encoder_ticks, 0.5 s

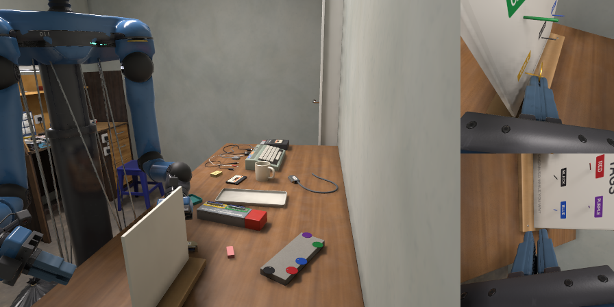R joints 22 15 95 54 -95 27, 580 -220 139, 41 71 -58, 38 44 81, 9. L joints -10 -3 106 32 -56 137, 550 31 88, 62 -56 -55, -70 -71 -6, 1. Torso joints 632. Camera 1209 -304 521, -74 62 -27, 65 76 -5
2294,2216,3130,2665,970,2358,9,1932,2017,3258,2416,1410,3608,1,632

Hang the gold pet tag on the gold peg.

2294,2216,3130,2665,970,2358,9,1942,2023,3246,2431,1414,3593,0,632
